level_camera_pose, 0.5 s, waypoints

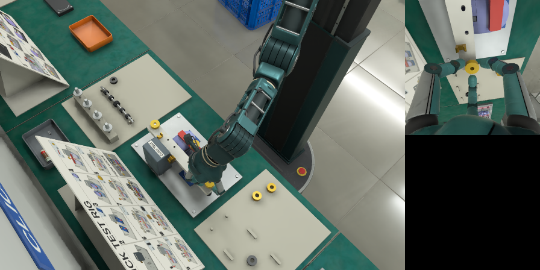R 51 953 404, 11 99 1, 99 -11 7, 34, tips 0 -25 152, 22 13 152, -22 13 152. Base. Camera 1051, 3 86 50, 100 -3 0
R513738351511599501599489507034t500500500i500500500m500500500 B500500500

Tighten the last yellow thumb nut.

R512739351508599507576489565034
